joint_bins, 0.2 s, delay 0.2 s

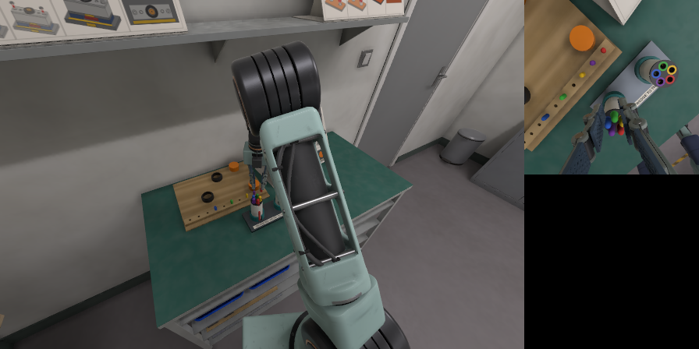R joints -27 36 -21 95 16 52 7, 541 106 169, 0 1 -100, -14 -99 -1, 24. Torso joints 395. Base. Camera 1 129 735, 72 -5 -69, -7 -100 0

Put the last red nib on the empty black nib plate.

144 146 141 110 127 120 94 44 128 128 128 128
